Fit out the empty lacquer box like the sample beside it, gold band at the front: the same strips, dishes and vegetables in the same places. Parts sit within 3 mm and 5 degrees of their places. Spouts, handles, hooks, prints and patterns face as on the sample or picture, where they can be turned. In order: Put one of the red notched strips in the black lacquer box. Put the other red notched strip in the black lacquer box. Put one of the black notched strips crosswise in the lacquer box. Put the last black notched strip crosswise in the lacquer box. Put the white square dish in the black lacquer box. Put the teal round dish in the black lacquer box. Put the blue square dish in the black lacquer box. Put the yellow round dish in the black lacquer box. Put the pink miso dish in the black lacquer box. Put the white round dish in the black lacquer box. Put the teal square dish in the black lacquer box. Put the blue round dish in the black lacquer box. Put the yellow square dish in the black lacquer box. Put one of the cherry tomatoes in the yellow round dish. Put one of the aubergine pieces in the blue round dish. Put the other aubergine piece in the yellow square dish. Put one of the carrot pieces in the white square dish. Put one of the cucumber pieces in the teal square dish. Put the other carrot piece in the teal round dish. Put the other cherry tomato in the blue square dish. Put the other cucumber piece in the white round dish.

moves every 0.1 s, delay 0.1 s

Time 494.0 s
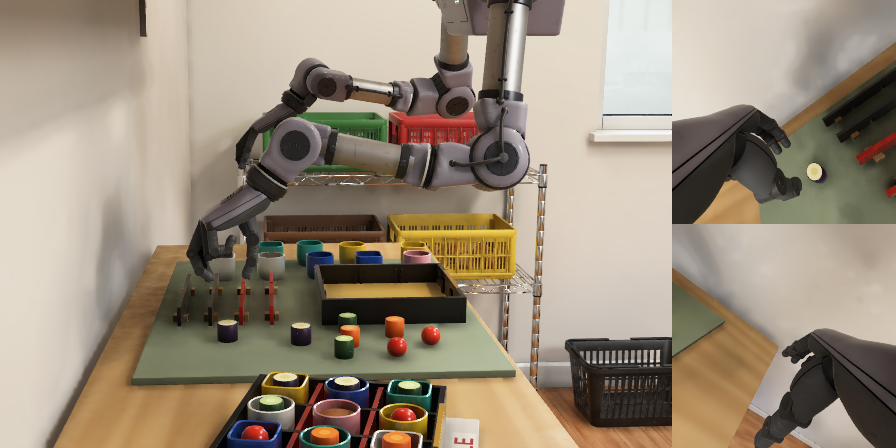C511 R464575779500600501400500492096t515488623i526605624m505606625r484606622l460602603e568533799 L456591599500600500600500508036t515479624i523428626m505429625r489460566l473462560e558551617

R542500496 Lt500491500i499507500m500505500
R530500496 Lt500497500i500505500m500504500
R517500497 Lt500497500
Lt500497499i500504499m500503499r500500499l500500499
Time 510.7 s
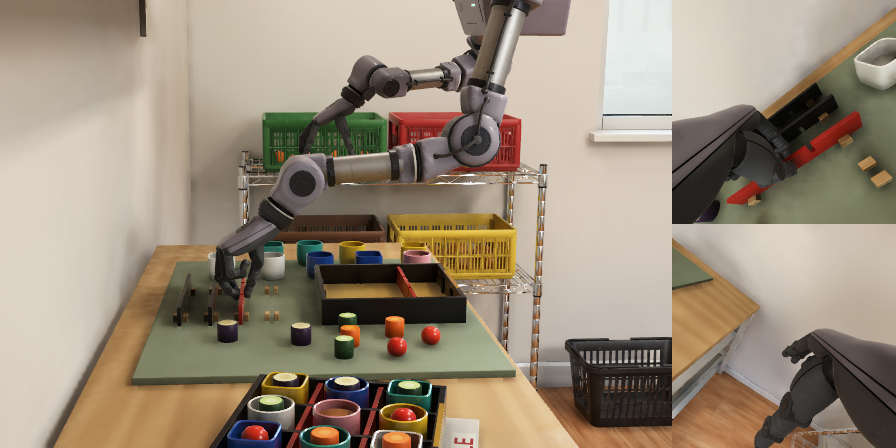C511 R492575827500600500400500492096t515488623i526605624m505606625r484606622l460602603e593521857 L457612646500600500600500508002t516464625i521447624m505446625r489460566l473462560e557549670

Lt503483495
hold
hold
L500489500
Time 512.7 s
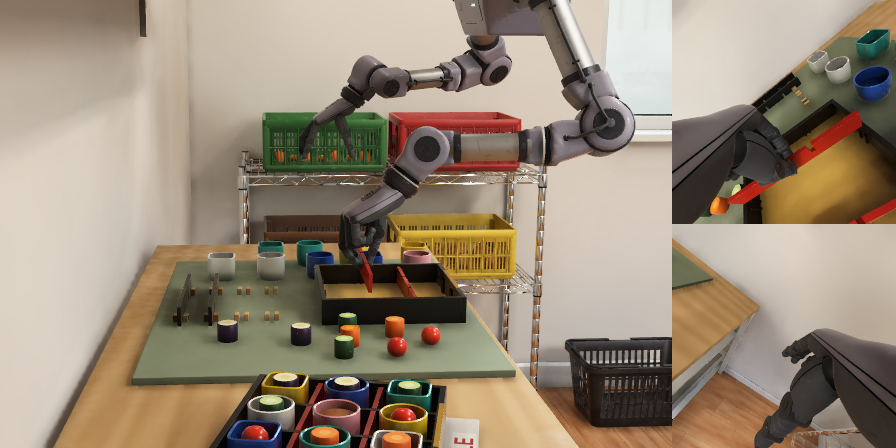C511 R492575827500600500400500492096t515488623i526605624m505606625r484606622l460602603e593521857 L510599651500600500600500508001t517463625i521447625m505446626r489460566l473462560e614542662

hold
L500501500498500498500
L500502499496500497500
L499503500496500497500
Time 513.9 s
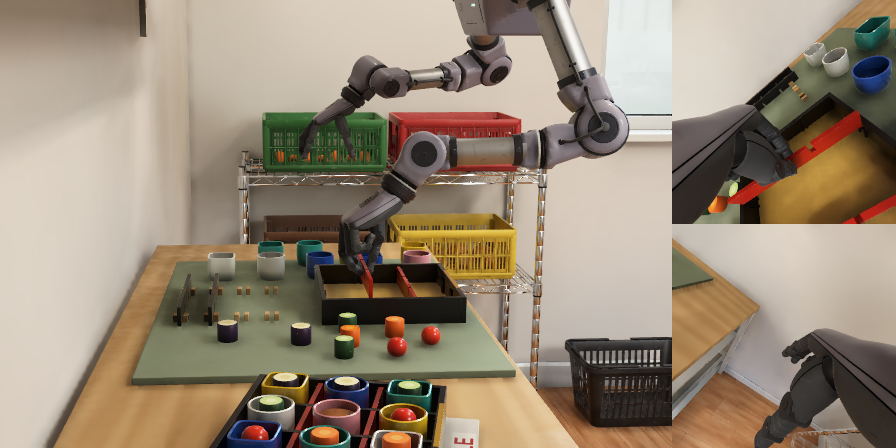C511 R492575827500600500400500492096t515488623i526605624m505606625r484606622l460602603e593521857 L510602651503600497600498508001t517463625i521447625m505446626r489460566l473462560e612544665

L500501500
L500502499
L500502500
L500502500
L500502500500500499500
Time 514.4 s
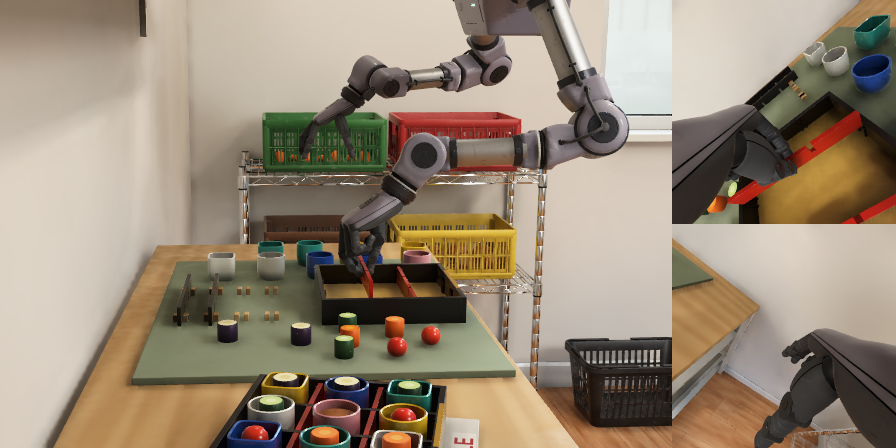C511 R492575827500600500400500492096t515488623i526605624m505606625r484606622l460602603e593521857 L510603650503600497600498508001t517463625i521447625m505446626r489460566l473462560e612544665

L500502500500500498500
L499502500501500498500
L500502500502500499500
L500501499
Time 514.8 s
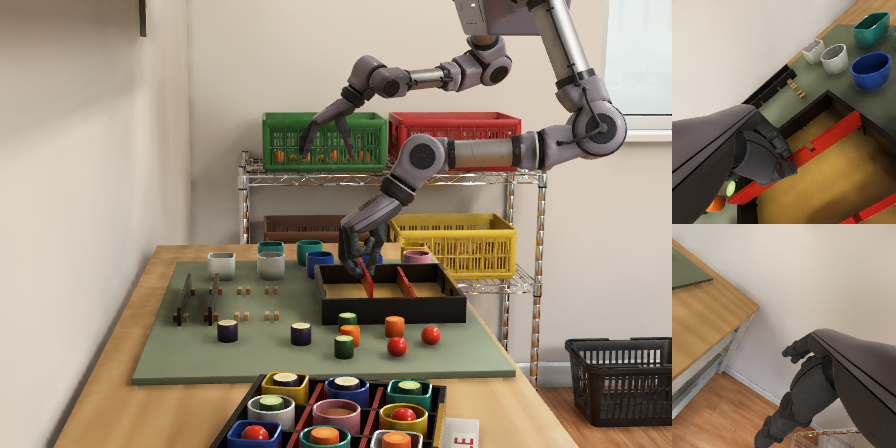C511 R492575827500600500400500492096t515488623i526605624m505606625r484606622l460602603e593521857 L510604651505600498600495508001t517463625i521447625m505446626r489460566l473462560e611544665

hold
hold
L500505500
L500510500500500501500
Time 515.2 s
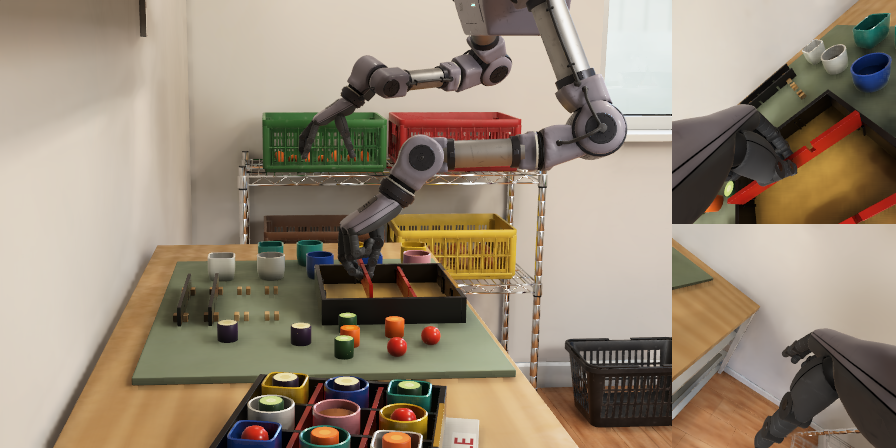C511 R492575827500600500400500492096t515488623i526605624m505606625r484606622l460602603e593521857 L510604650505600499600495508001t517463625i521447625m505446626r489460566l473462560e611544665

L500513500
L500512500
L500510500
L500507499500500501500
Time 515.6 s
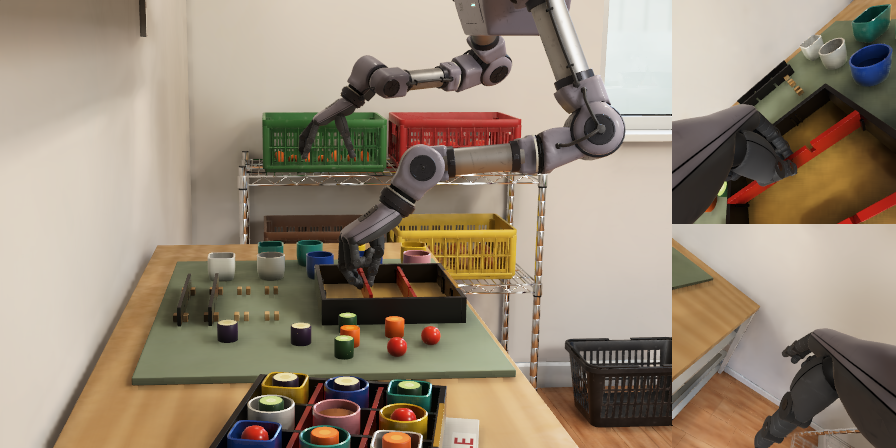C511 R492575827500600500400500492096t515488623i526605624m505606625r484606622l460602603e593521857 L510609650504600499600496508001t517463625i521447625m505446626r489460566l473462560e610545666

hold
hold
hold
Lt500499500i500501500m500500499
L500500500i500501500m500500499
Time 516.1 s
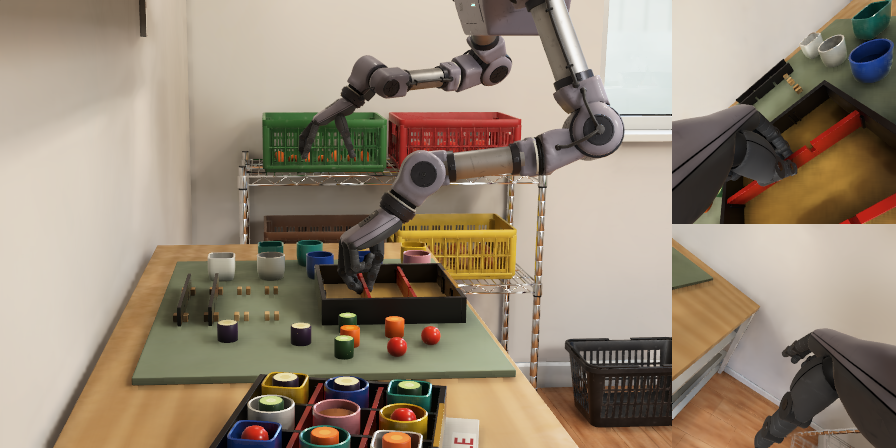C511 R492575827500600500400500492096t515488623i526605624m505606625r484606622l460602603e593521857 L510610650503600499600497508001t517463625i521447625m505446626r489460566l473462560e610545666

Lt500500499i500500499m500500501
L500500500t500500499i500500499m500500501
Li500499500m500499500
L500498500t500501500i500499500
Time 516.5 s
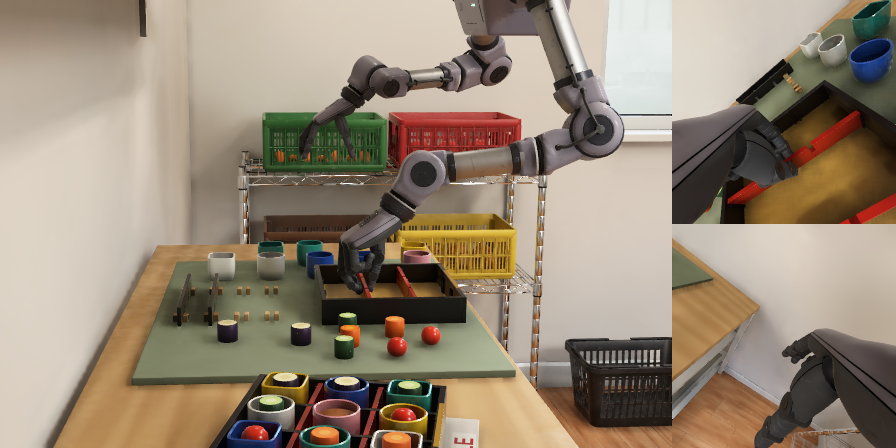C511 R492575827500600500400500492096t515488623i526605624m505606625r484606622l460602603e593521857 L510610650503600499600497508005t517465625i521446624m505445626r489460566l473462560e610545666

L500489500t500502500i500497500m500497499
L498478500t500506500i501494500m500493500
L486472499t499506500i501491501m500492500
L472474498i501494501
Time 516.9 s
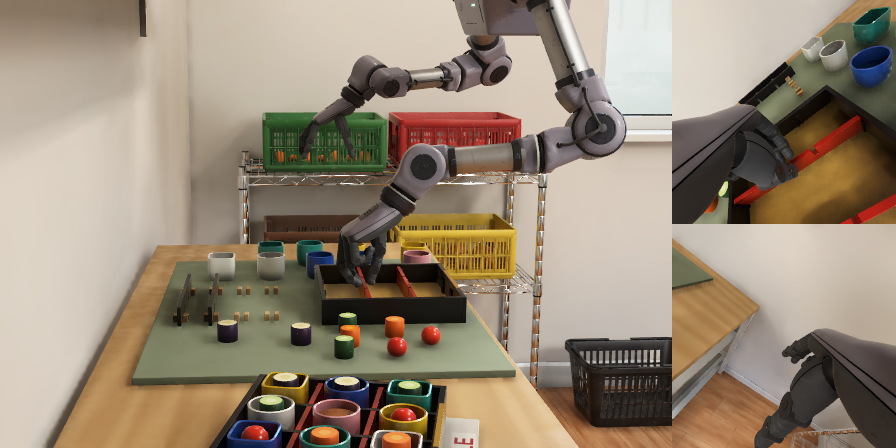C511 R492575827500600500400500492096t515488623i526605624m505606625r484606622l460602603e593520857 L509604650503600499600497508013t517469625i522441625m505440625r489460566l473462560e610545664

L456483497500500501500t499501499
L447493496
L443499497
L444500497500500501500
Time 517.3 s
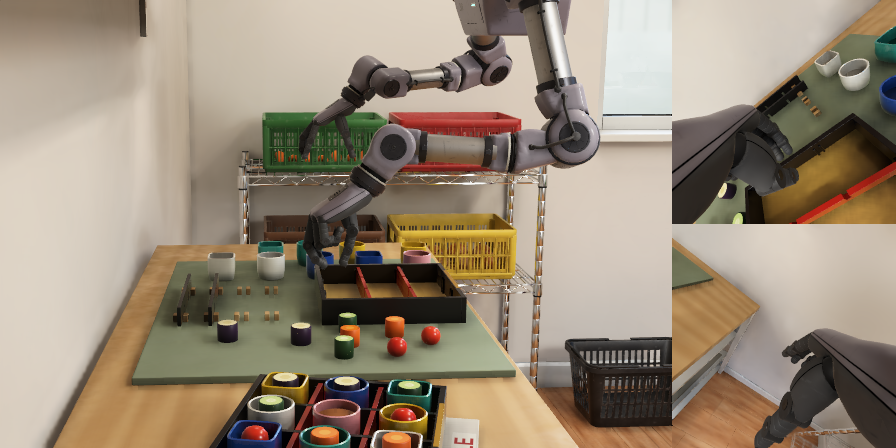C511 R492575827500600500400500492096t515488623i526605624m505606625r484606622l460602603e593521857 L491598649502600499600498508019t516471624i522436626m505436625r489460566l473462560e590550665

L443500497
L443500496500500501500
L444499497
L445500497500500501500
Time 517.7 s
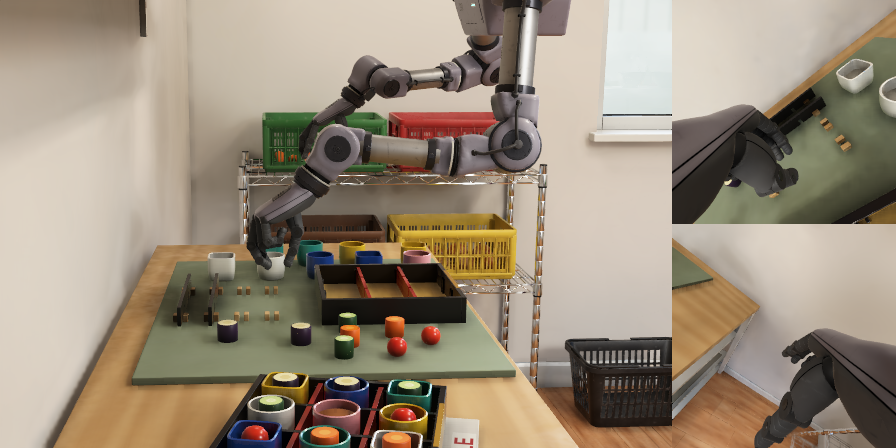C511 R492575827500600500400500492096t515488623i526605624m505606625r484606622l460602603e593521857 L467599647502600500600499508019t516471624i522436626m505436626r489460566l473462560e566551668

L447505497
L453511497500500501500
L470517498500500501500
L487519499
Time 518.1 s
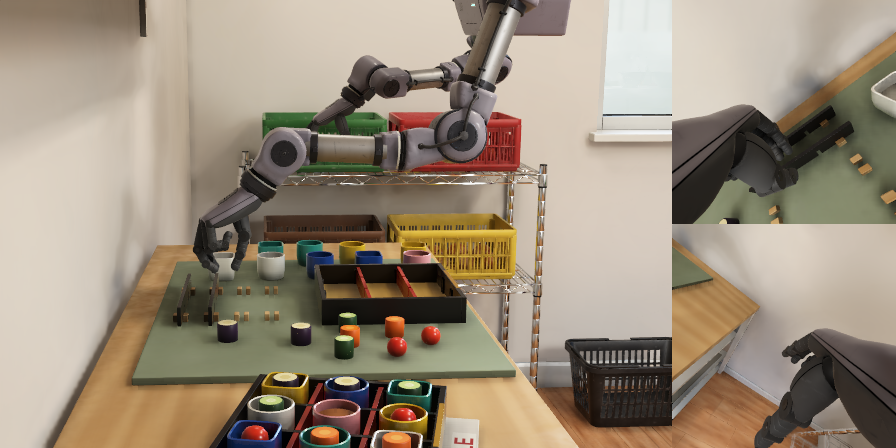C511 R492575827500600500400500492096t515488623i526605624m505606625r484606622l460602603e593521857 L446601646501600500600499508020t516471624i522436626m505436626r489460566l473462560e546545669

L498515500
hold
hold
hold
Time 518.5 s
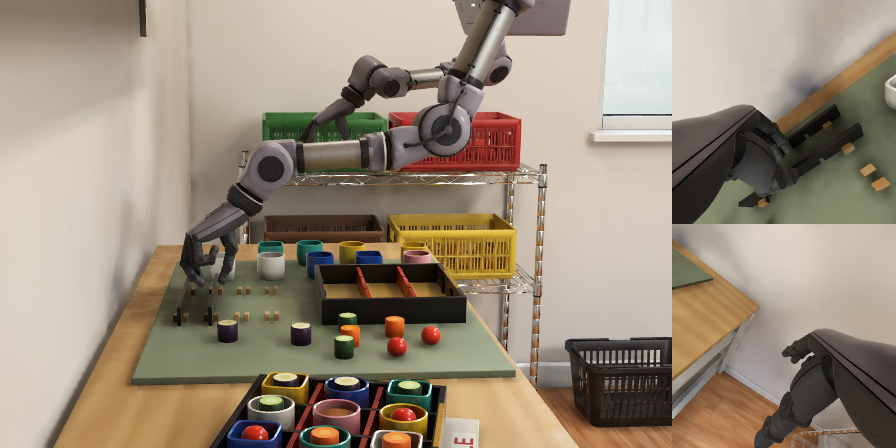C511 R492575827500600500400500492096t515488623i526605624m505606625r484606622l460602603e593521857 L444606646500600500600500508020t516471624i522436626m505436626r489460566l473462560e544545670

L501507500
L501513499
L501515500
L500512500
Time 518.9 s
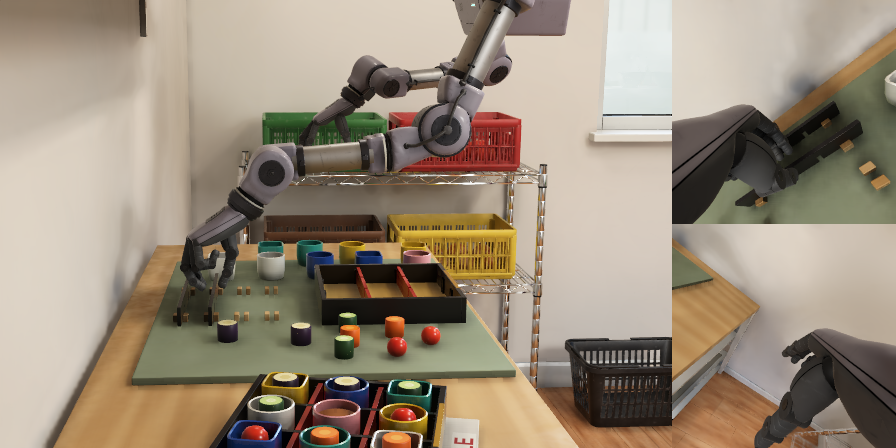C511 R492575827500600500400500492096t515488623i526605624m505606625r484606622l460602603e593521857 L444609645500600500600500508020t516471624i522436626m505436626r489460566l473462560e544545670

L500508500
hold
hold
hold
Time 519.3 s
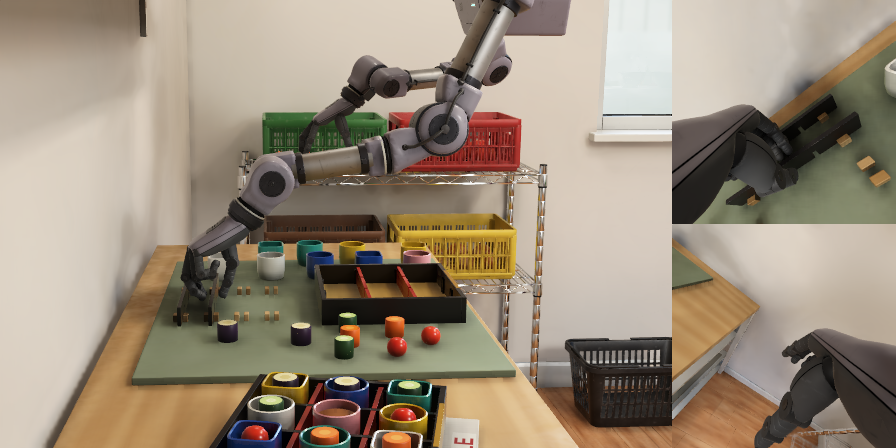C511 R492575827500600500400500492096t515488623i526605624m505606625r484606622l460602603e593521857 L444612646500600500600500508020t516471624i522436626m505436626r489460566l473462560e543544670

Lt501490501i499506500m500507501
hold
Lt501492500i499507499m500508499
Li499507498
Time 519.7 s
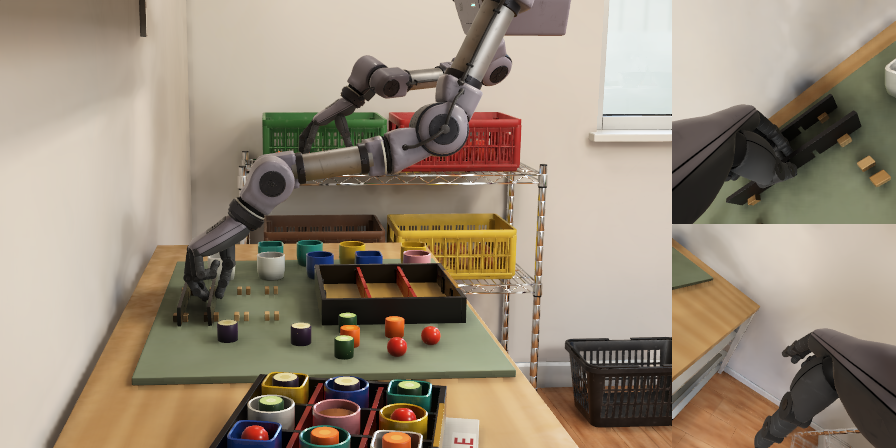C511 R492575827500600500400500492096t515488623i526605624m505606625r484606622l460602603e593521857 L444612645500600500600500508005t516463625i521442625m505443626r489460566l473462560e543544670

Lt500497499m500503499
Lt501495498i499507499m500504499
Lt501493497i499508498m500505499
Li499509497m500505498
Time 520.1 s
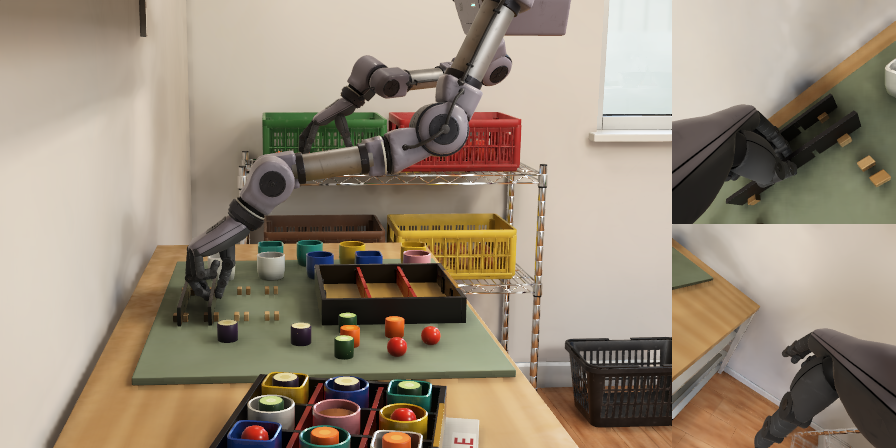C511 R492575827500600500400500492096t515488623i526605624m505606625r484606622l460602603e593521857 L444612645500600500600500508002t516464625i521446625m505446626r489460566l473462560e543544670

Lt502490496i499511495m500505498
Lt502487496i499509496m500503498
Lt503483495i499507496m500501498
hold
